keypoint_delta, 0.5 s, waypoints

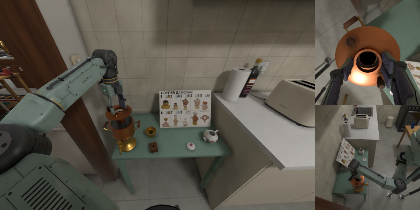R -212 333 454, -1 100 0, 50 0 87, 56. Base. Camera 647, 0 57 82, 100 0 0

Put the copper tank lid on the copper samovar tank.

R499504500509500513493500487 B500500500
